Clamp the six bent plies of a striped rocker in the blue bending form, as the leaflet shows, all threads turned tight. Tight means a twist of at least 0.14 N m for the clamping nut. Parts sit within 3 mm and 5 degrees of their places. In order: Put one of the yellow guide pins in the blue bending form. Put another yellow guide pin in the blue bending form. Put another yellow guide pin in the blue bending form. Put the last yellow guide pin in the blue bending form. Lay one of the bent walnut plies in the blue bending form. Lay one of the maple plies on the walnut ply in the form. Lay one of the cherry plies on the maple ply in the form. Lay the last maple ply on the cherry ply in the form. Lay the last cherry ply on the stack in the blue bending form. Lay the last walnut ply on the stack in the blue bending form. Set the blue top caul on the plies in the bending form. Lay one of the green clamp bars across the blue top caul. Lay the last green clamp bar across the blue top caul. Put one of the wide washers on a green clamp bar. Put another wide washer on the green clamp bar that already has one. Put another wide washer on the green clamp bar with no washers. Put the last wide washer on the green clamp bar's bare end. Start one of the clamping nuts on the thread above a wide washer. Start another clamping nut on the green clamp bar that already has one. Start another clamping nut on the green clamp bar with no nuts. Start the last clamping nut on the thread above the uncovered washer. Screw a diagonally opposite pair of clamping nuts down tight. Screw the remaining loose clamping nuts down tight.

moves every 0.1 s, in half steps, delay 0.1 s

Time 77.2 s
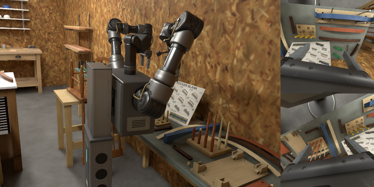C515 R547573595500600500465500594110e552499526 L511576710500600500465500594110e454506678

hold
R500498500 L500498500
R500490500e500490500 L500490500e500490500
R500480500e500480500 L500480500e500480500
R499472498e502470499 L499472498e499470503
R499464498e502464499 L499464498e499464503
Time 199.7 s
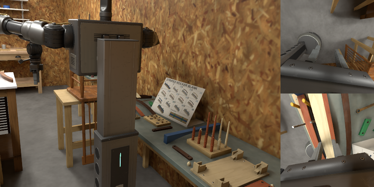C515 R474623741500600500587500549031e521525714 L335599632500600500481500598048e305507586

hold
R486500476501500502500
R471502449503498503500
R457506427505498502500e494500500
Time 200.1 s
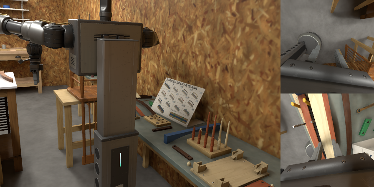C515 R472623738499600501587500550031e521525714 L335599633500600500481500598048e305507586

R454510419506498504500
R462522433506500504500
R479534459506500504500
R493524483
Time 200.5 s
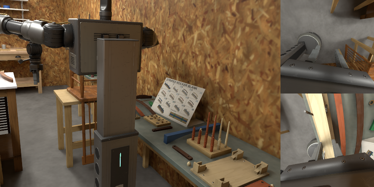C515 R464627724497600506586500550031e519528714 L335599632500600500481500598048e305507586

R500510494501500502500
hold
hold
hold
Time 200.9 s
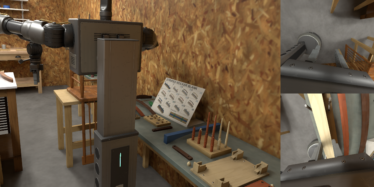C515 R464629722496600506586500550031e519529714 L335599633500600500481500598048e305507586

R498504501
R499514503502500499500
R501528502
R500538500
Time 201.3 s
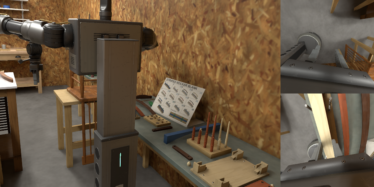C515 R464631723496600507586500550031e518531714 L335599632500600500481500598048e305507586

R500544500
R502544499
R502530495
R505518491
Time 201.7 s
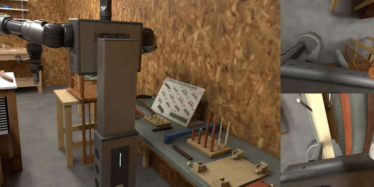C515 R464640722497600507586499550031e517537713 L335599632500600500481500598048e305507586

R502514495497500499500
R501520497492500497500
R498524501489500494500
R499526503488500492500
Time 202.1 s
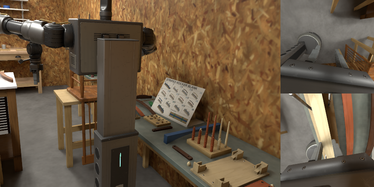C515 R464644722498600504586500550031e514539713 L335599632500600500481500598048e305507586

R498516501
R500506500497502499500
hold
hold
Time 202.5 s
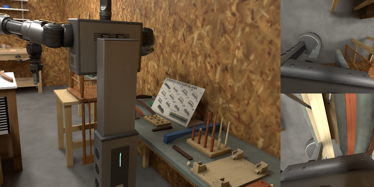C515 R464646722501600499587500550031e511540713 L335599632500600500481500598048e305507586

hold
R500502500500500500524
hold
hold
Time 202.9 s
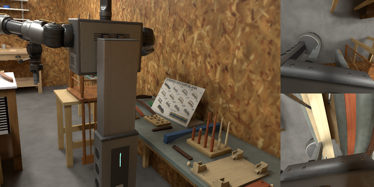C515 R464646722501600500587500550032e511541713 L335599632500600500481500598048e305507586

hold
hold
hold
R502486499
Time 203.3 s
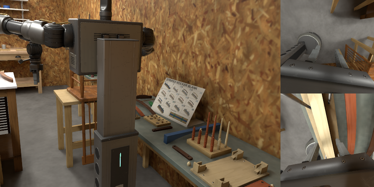C515 R464647722501600499587500550055e511541713 L335599632500600500481500598048e305507586

R502462499
R499446509
R495448526
R494452550
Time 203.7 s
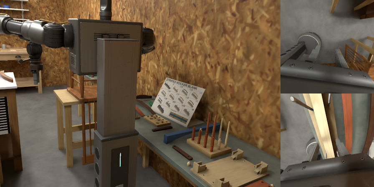C515 R464638725500600500587500550055e513535714 L335599632500600500481500598048e305507586

R490450577
R487450596
R487458607
R488472608
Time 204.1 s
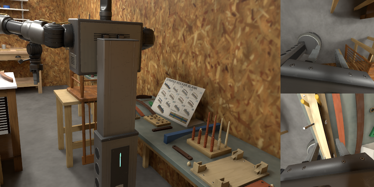C515 R461628743501600499587500550055e506529715 L335599632500600500481500598048e305507586

R489490606
R490504593e393518485
R491514575502502499500e388536474
R492512555503500501500e406548469
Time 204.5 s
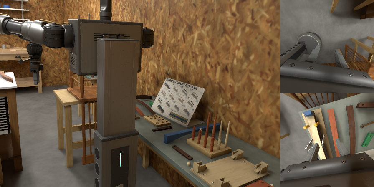C515 R459628763500600499587500549055e484533712 L335599632500600500481500598048e305507586

R494506528e443536478
Re481514490
hold
R502502499502500499500
